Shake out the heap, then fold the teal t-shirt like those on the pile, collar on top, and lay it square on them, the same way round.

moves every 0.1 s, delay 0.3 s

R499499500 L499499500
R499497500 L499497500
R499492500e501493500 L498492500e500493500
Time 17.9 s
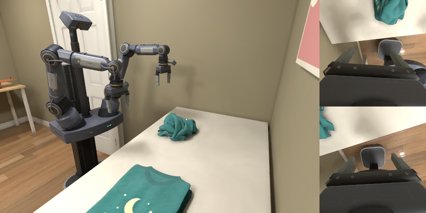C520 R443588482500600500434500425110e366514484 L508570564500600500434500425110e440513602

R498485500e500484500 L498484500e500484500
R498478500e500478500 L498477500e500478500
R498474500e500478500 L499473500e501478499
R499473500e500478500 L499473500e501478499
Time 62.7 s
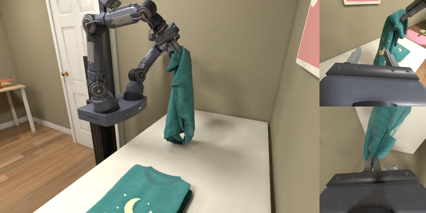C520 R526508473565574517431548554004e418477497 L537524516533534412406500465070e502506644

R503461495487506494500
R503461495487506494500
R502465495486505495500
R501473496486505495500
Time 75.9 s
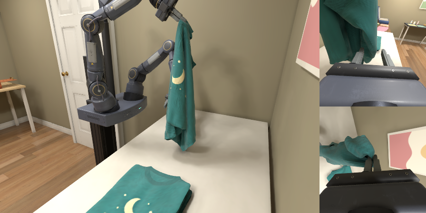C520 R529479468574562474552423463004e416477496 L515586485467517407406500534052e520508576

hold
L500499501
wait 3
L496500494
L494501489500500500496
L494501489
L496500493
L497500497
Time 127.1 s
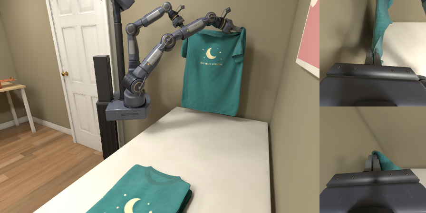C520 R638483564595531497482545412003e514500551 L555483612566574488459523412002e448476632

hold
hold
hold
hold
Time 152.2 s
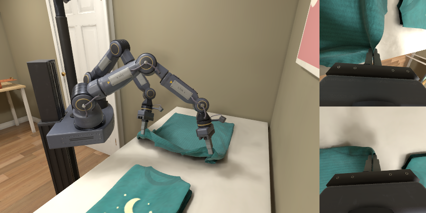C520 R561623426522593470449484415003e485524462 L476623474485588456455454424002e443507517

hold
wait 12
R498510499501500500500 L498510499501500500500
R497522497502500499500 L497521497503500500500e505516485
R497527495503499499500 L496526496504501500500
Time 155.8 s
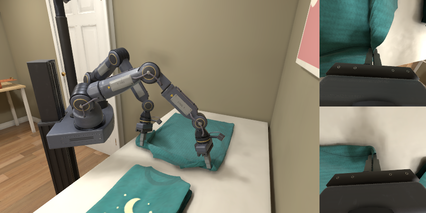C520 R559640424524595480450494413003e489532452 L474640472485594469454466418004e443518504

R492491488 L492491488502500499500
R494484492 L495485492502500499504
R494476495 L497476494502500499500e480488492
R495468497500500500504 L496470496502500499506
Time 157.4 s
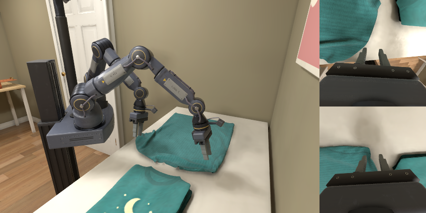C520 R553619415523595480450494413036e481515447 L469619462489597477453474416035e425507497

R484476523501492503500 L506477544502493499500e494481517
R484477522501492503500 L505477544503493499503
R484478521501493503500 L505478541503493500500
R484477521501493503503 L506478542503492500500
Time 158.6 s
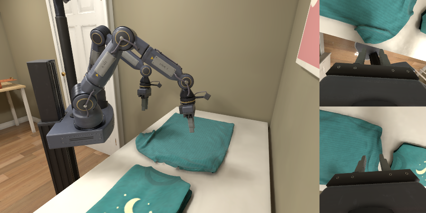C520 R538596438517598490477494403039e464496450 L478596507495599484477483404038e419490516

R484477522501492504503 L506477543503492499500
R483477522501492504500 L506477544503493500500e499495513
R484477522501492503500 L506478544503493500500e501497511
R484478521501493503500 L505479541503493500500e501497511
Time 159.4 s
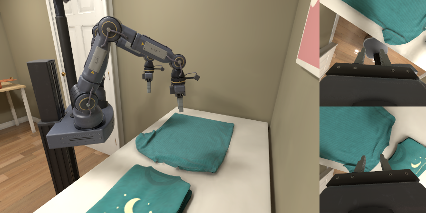C520 R525576457509600496501496400042e449485449 L484576545499600492501492400041e417484530

R484478521501493504500 L505478542503493499503e507501512
R484478521501492503503 L505478542503493500500e509501512
R484477520501492503500 L505478542503492500500e511502513
R485479519501493503500 L505480539503493500500e511503512
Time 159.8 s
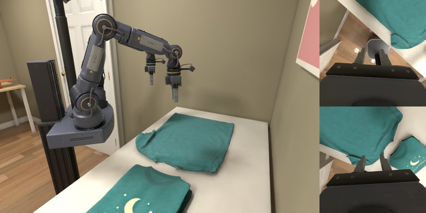C520 R519568465505600498511497401042e445483449 L487568561500600496510496401041e418483535

R491487513501496502500 L503487524502496500500
R496495505501499501503 L501495509
R499499499500500500500
hold
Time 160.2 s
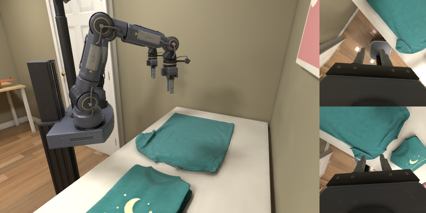C520 R513559474501600500522500402045e441482449 L489559578500600500521500402044e423484541

hold
hold
hold
hold
hold
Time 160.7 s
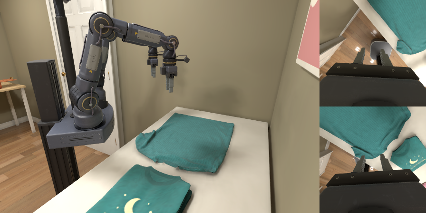C520 R513559473500600500522500402045e441482449 L490559578500600500521500402044e423484541

hold
R498500500
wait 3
B501502498
B505507491
B512514481
B519522470
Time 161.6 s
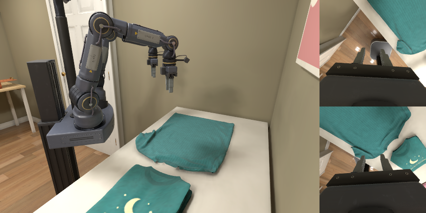C520 R513559473501600500522500402045e440482449 L490559578500600500521500402044e423484541

L500500502 B525530460
B530537451
B535541445
R499499500 B539545439
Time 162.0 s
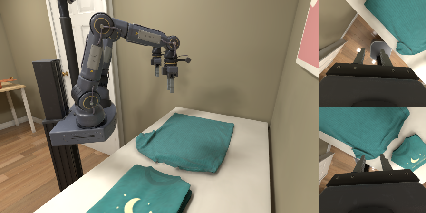C520 R515559472501600500515500401045e441482452 L499559578500600500514500401044e428484545

B542548434
B545551430
B546552428
B547552427
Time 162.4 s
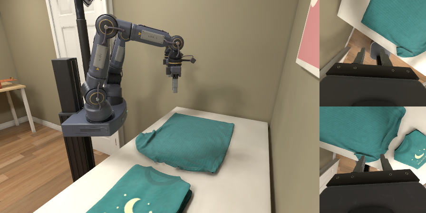C520 R521559472500600500499500400045e444482463 L522559579500600500498500400044e446484557

B546551428
B545550431
B541547436
B538545439
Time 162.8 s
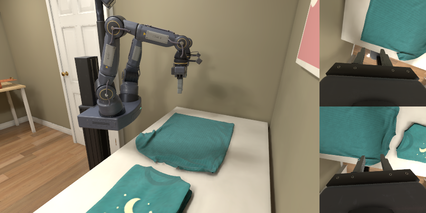C520 R527559469500600500477500403045e450482476 L552559573500600500476500403044e472484567

B534540446
B528533455
B523527464
B516519474
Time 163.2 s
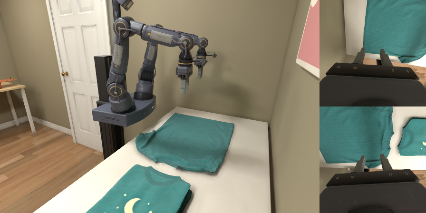C520 R532559465500600499460500408045e458482487 L576559563500600500459500409044e497484572

B509512484
hold
hold
hold
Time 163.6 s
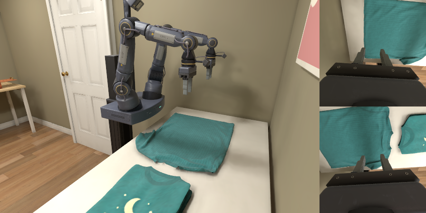C520 R535559462500600499451500413045e464482492 L588560556500600500450500413044e512484573

hold
hold
hold
hold
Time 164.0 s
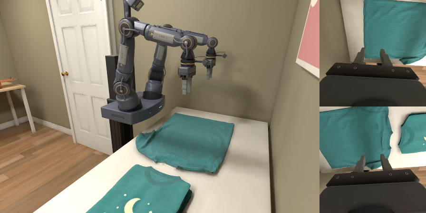C520 R534559462500600500451500413045e464482493 L587559556500600500450500414044e513484573

R508513491500492500500 L512513497500508500500
R518526480500484500500 L525526493500516500500
R524534475500481500500 L532533491500519500500
R523532477500481500500 L530532491500519500500
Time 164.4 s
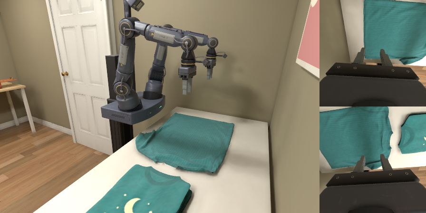C520 R535561461500600499454500411045e466482492 L589561555500600500446500416044e515485572

R519530479500481500500 L526531492499519500500
R518530479500480499500 L525531492499519499500
R519531479500480499500 L525531492499519499500e529524489
R518530481499481499500 L524529493500519499500
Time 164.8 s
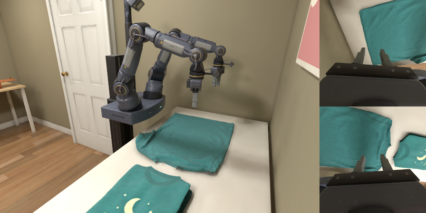C520 R544573452500600500477500403045e477488487 L601573551499600501428500431044e526491568

R516530482499481500500 L523530494500519499500
R515529483500481500500 L522530494500519500500
R514529483500481500500 L520529494500518500500
R513529484500481499500 L519529495499519500500
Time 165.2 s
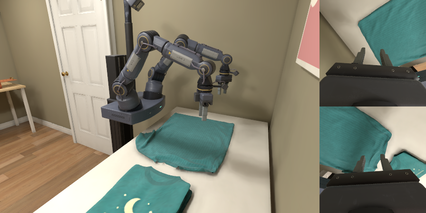C520 R553588442500600500510500400045e489500478 L613588547500600500410500457044e541503564

R512529486500481499500 L517529495499519499500
R510528486500481499500 L516528496500519499500
R509528487499481500500 L514528496500519499500
R509529488499481500500 L513529497500518500500
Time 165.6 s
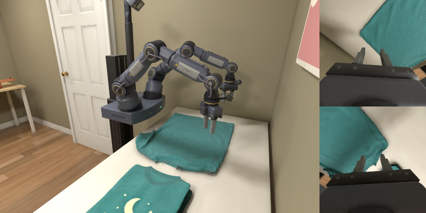C520 R558599435500600501534501406045e495509473 L620600545499600500402499481044e549510563

R508528489500483500500 L511528497499517500500
R507528489500484499500 L511529497499516500500
R506528490500485499500 L510528497500515499500e513529497
R505527492500486499500 L509527498500514499500e511528497
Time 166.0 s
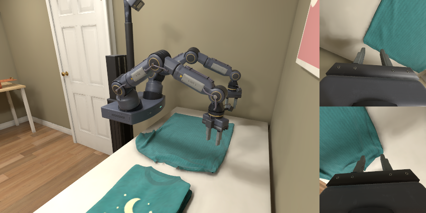C520 R563612430499600500558500419045e500520467 L626612543499600500400499507044e556521563

R504528492500486500500 L508527498500515500500
R504526492499485500500 L508526499500515500500
R503526494499485500500 L506527499500514500500
R502524495500486499500 L504525499499513499500
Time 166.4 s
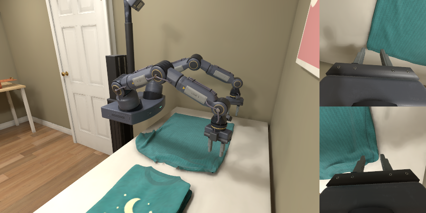C520 R566626425500600501576501435045e504535463 L632625542500600500405500532044e563534563

R500515497500492499500 L501515500499509499500
L500504501
L499499501500500500500
hold
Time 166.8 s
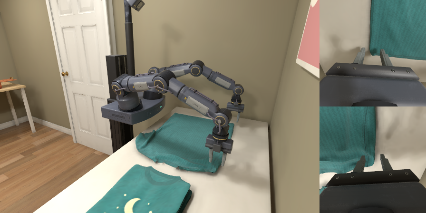C520 R567636423500600501587500451045e506545461 L634636541500600500413500549044e566543564

hold
hold
hold
L499498500
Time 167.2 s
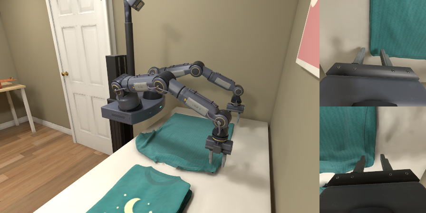C520 R567635423500600500587500450045e506545461 L634636541500600500413500549044e566543564

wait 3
R499507501 L498506501
R499514501499499501500 L497513501
R498516501 L497516502
R498512501 L498512501
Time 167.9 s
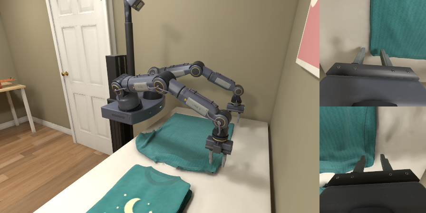C520 R567635423500600500587500450045e506545461 L634635541500600500413500549044e566543564

R498508501 L498509501
R499506501 L499506501
R499504501 L499504501
R499502501 L499503501
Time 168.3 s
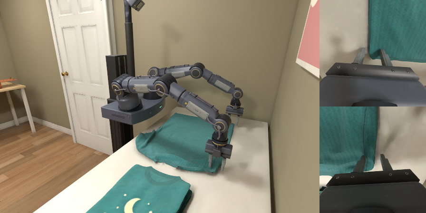C520 R567641423499600500587500451045e507549461 L633641541500600500413500549044e567546564

R499501501
hold
hold
hold
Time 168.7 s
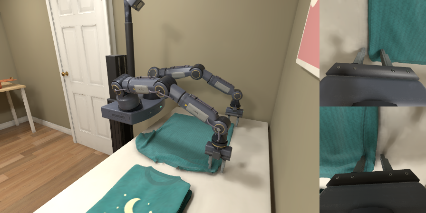C520 R567643423499600500587500451045e507550461 L633643541500600500413500549044e567548564

hold
R499501501500500500489 L499500501500500500489
hold
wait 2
R499501501500500499488 L499500500500500499490
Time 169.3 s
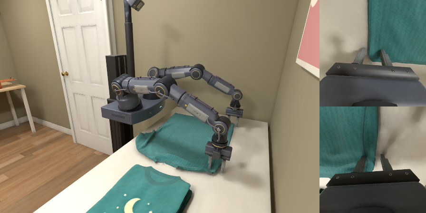C520 R567643423499600500587501451044e507551461 L633644541500600500413500549044e567549564

R497501502 L498500501
R496501502500500499490 L496500502500500500490
R495501503 L495500502500500500490
R495501503499500500494 L495500502500500500493
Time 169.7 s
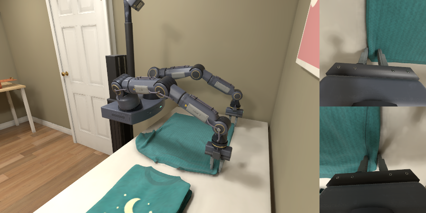C520 R567643423499600500587501451023e507551461 L633644541500600500413500549024e567548564

R494501504499500500494 L495500503500500500493
R494501504500500500500 L495500503
R494501503 L494500503
R494501503 L494500503
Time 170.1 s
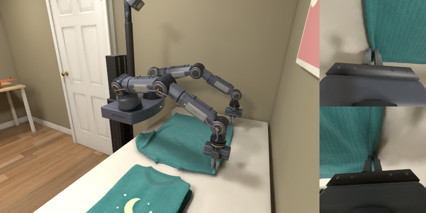C520 R565643423500600500587500451005e506547461 L632644542500600500413500549005e567546564

hold
R497501502
hold
hold
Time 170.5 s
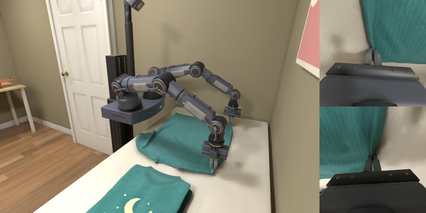C520 R564643424500600500587500451005e505545460 L630644543500600500413500549005e566544564

hold
R497495502498500498500 L498495501499500497500
R495488503497500495500 L497490502497500495500
R493483504496500493500 L496487503496500494500
R492482504496500493500 L496487503497500494500e493480499
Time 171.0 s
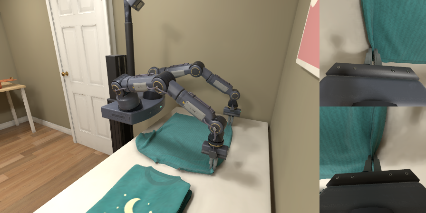C520 R563643425501600499587499451005e505543460 L630643543501600500413501549004e566542564

R493482505497500493500 L495487503497500494500e492480499
R493482505497500493500 L495487503497501494500
R492481505496500492500 L493487504497500494500
R491480505495500492500 L492487504496500493500
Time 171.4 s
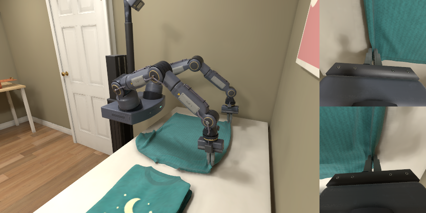C520 R561636426511599494586487451005e499530460 L628638544510599495413511549004e562532564

R490480506495500491500 L491486505496500493500
R489479507495500490500 L491486506496500493500
R487479508495500491500 L490486505496500493500
R488479508495500491500 L490487506496500493500
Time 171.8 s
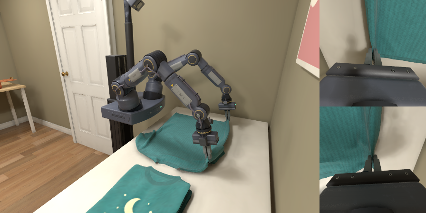C520 R558629428521597488585476453005e494521462 L626634545518598490415520548004e560524566

R488480508495500491500 L489488507496500492500
R487481507494500490500 L489490507496500492500
R486482508494500489500 L488491507496500493500
R485483509494500489500 L487491508495500492500
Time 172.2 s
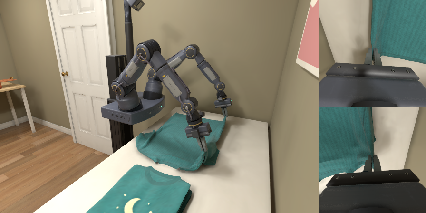C520 R553621431534592481580461455005e487509465 L622628548528595484418532547004e556514571

R484483510493500488500 L485492508495500492500
R484483510493500487500 L485493508495500492500
R487486507493500487500 L488494506496500492500
R491490504493500489500 L492495504496500492500
